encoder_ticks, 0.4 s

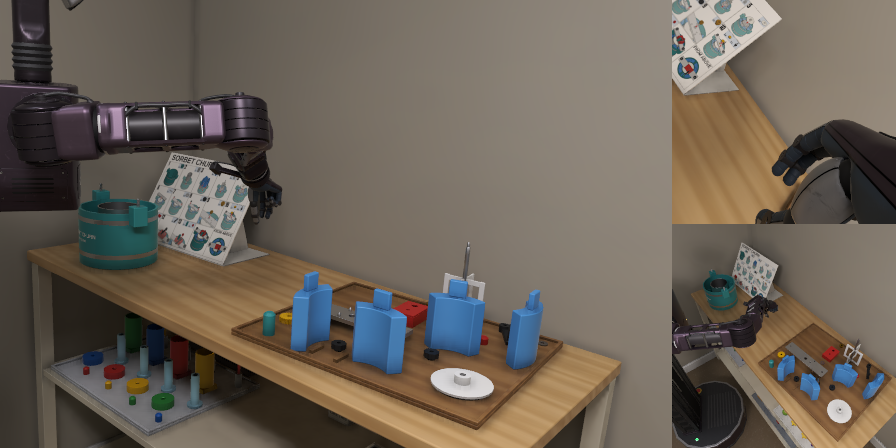R joints 98 17 -110 97 60 -37 53, 521 107 216, 8 10 -99, 67 73 13, 30, tips 13 19 104, 20 61 105, 5 61 105, -8 34 55, -18 33 50. Torso joints 738. Base. Camera 67 -1297 547, 41 88 -22, 91 -40 7
3158,2243,801,3157,2727,1623,2652,30,13,19,104,20,61,105,5,61,105,-8,34,55,-18,33,50,738,0,0,2048

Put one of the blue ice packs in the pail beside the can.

3189,2423,734,3150,2876,1690,2454,22,12,21,104,20,58,105,5,59,105,-8,34,55,-18,33,50,737,0,0,2048
